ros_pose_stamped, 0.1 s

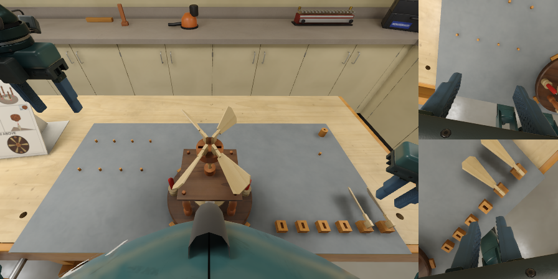R 273 -382 168, -2 2 -100, -58 -81 -1, 22. L 425 328 290, 0 0 -100, -1 -100 0, 70. Base. Head 0 47. Camera 109 0 522, 68 0 -73, 0 -100 0
right_pose: {position: {x: 0.2732, y: -0.3816, z: 0.1678}, orientation: {x: -0.952, y: 0.305, z: 0.012, w: 0.008}}
right_gripper: {position: 0.0222}
left_pose: {position: {x: 0.4245, y: 0.3284, z: 0.2901}, orientation: {x: -1.000, y: 0.004, z: 0.001, w: 0.001}}
left_gripper: {position: 0.0698}
base: {forward: 0.0000, left: 0.0000, turn_left: 0.000}
head: {pan: -0.001, tilt: 0.821}

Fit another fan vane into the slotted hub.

right_pose: {position: {x: 0.2704, y: -0.4015, z: 0.1328}, orientation: {x: -0.986, y: 0.166, z: 0.017, w: 0.005}}
left_pose: {position: {x: 0.4246, y: 0.3282, z: 0.2902}, orientation: {x: -1.000, y: 0.004, z: 0.001, w: 0.001}}
